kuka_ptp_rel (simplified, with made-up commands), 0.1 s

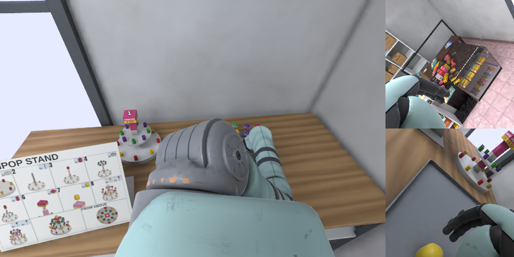R joints -39 7 76 83 103 -92 -53, -105 -584 51, 0 0 -100, 97 -25 0, 44, tips 13 11 105, 20 68 105, 5 68 105. L joints 105 90 -62 108 131 -108 80, 413 293 606, 1 0 -100, -100 0 -1, 81, tips 13 10 103, 18 -89 104, 3 -90 105. Torso joints 431. Base. Head -85 44. Camera -2 -82 719, 6 -72 -69, -100 -9 0

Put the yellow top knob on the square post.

R: PTP_REL {A1 0.65, A2 0.06, A3 0.04, A4 -1.62, A5 -0.55, A6 0.69, A7 -1.64}
R: GRIP(34.0)
R: SET_thumb({thumb_x 0.0, thumb_y 1.0, thumb_z 0.0})
R: SET_index({index_x 0.0, index_y -1.2, index_z 0.0})
R: SET_middle({middle_x 0.0, middle_y -1.3, middle_z 0.0})
L: PTP_REL {A1 -0.03, A2 0.03, A3 0.01, A4 -0.01, A5 -0.01, A6 0.03, A7 -0.05}
